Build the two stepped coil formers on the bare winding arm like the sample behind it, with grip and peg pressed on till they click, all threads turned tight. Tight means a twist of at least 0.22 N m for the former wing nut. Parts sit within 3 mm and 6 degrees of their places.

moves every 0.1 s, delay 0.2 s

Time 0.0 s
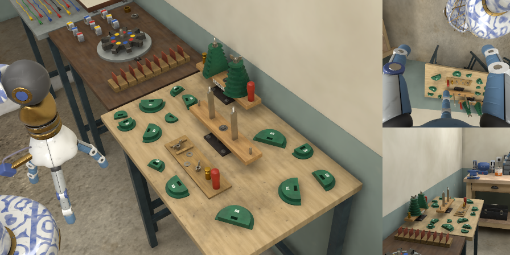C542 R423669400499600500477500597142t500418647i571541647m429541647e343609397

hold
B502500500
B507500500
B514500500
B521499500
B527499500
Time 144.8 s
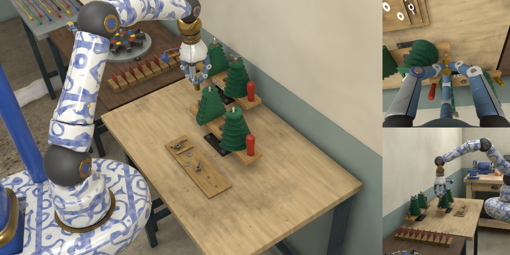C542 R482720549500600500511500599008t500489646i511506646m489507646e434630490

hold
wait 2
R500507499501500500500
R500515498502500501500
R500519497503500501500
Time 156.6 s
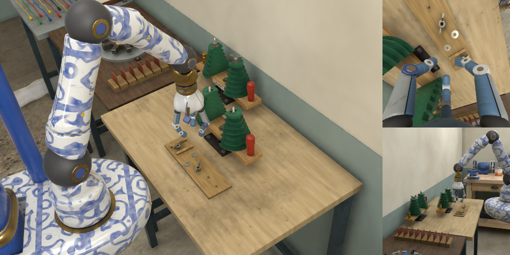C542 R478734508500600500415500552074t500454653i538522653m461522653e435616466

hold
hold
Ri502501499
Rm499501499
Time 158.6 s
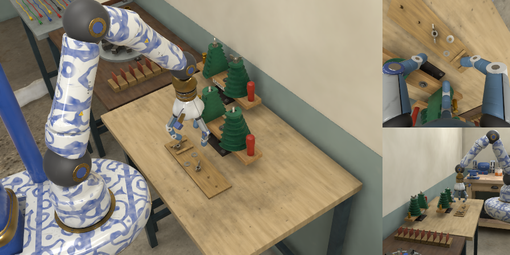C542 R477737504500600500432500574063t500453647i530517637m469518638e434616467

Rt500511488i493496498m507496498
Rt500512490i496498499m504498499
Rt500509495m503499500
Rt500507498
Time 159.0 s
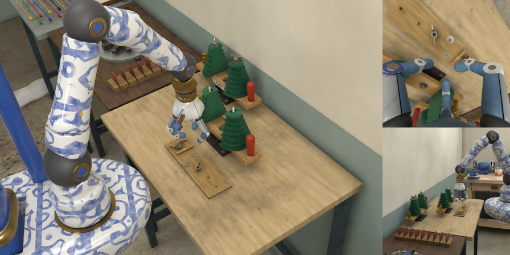C542 R477737504500600500432500574041t500466636i521512633m478513633e434616467

Rt500505499m501499500
Rt500496502i496497498m504497498
Rt500506497i486492492m513492492
R500501500t500503499i500500501m499500500
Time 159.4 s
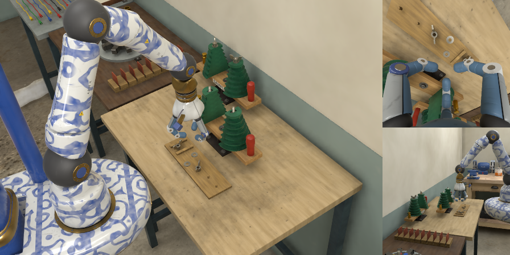C542 R477737504500600500432500574033t500475633i521512633m480512633e434616467

R500509500t500504499i504502502m496502502
R499519500500499500500
R500527500
R500531500
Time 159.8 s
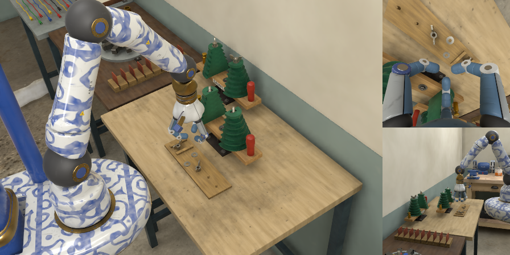C542 R477740504500600500432500574027t500477632i518510632m482510632e435617468

R500533500
R499531499
R499523499
R500514500
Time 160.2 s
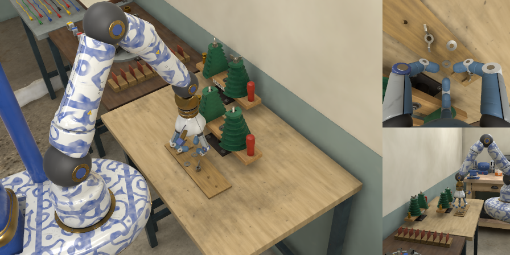C542 R477753504500600500432500573030t500477632i520511632m480511632e442623474

R500506500
hold
Rt500505500i496498500m504498500
Ri496498501
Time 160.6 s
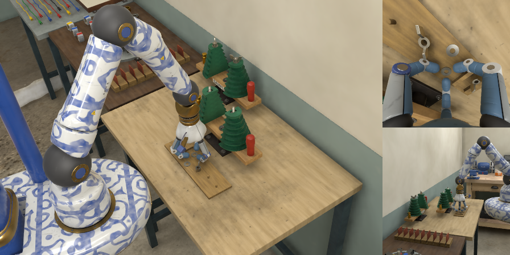C542 R477759504500600500432500573030t500477632i520511632m480511632e446626477

hold
Rt500503501i496498501m504498501
Rt500503501i496498501m504498501
Ri496498500m504498500
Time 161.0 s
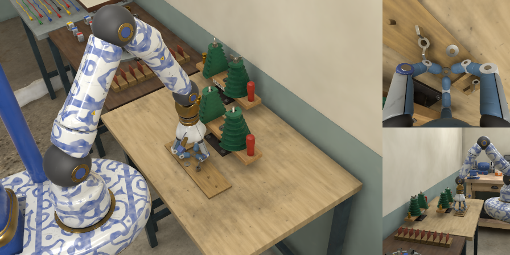C542 R477759504500600500432500573022t500482632i517509632m484509632e446626477

Rt500504500i496498500m504497500
Rt500504500i496498500m504497500
Rt500501499i498499499m502499499
R500502500t500502497i495497496m505497496
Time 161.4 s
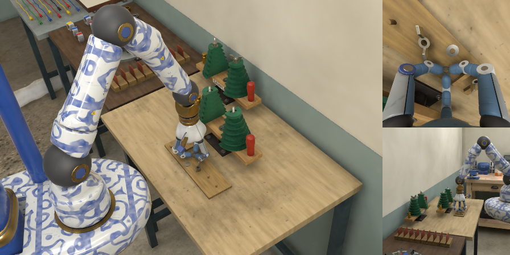C542 R477758504500600500432500573015t500485633i513508633m487508633e446626477

hold
hold
hold
R500497500
R501493500
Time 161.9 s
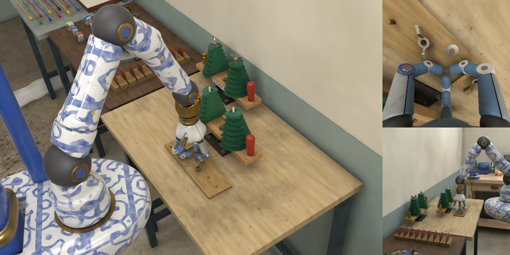C542 R477759504500600500432500573015t500484632i513507632m487507632e446626477

R502485500
R504476500
R513464501
R522455502
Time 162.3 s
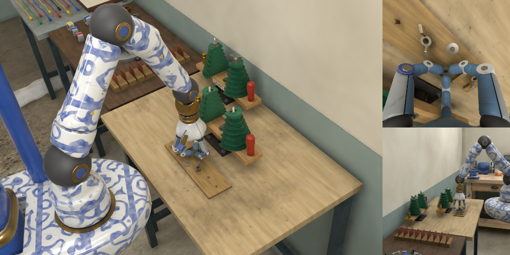C542 R478755504500600500432500573015t500484632i513507632m487507632e444624476

R526449502
R528446503e491490486
R530447503e494494491
R532450504
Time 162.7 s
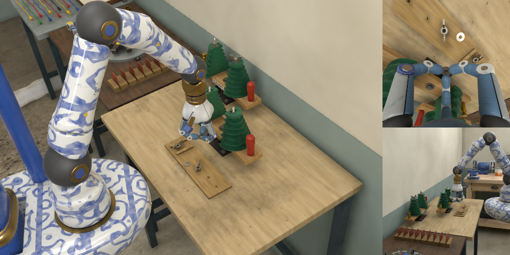C542 R486737504500600500432500573015t500484632i513507632m487507632e439619468

R536455504
R538462503
R531473503
R521484502500499500500
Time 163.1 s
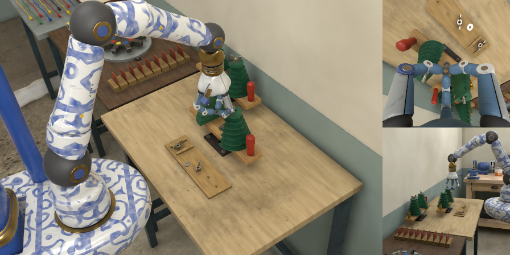C542 R499715505500600500432500573015t500484632i513507632m487507632e439617465

R511492501
hold
hold
hold
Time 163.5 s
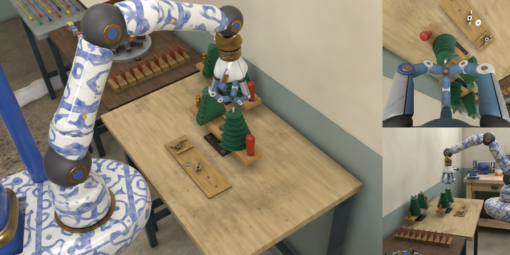C542 R509707506500600500431500573015t500484632i513507632m487507632e443620466

hold
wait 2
R500509501
R500517501
R500516500
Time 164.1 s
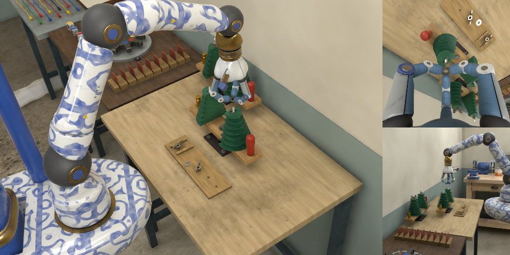C542 R509708506500600500431500573015t500484632i513507632m487507632e443620466

R500512500
R500509500
R500509500
R500509499
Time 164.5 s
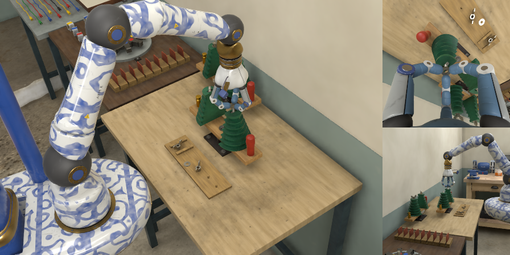C542 R509714506500600500431500573015t500484632i513507632m487507632e445621467

R500509499
R500506500
hold
hold
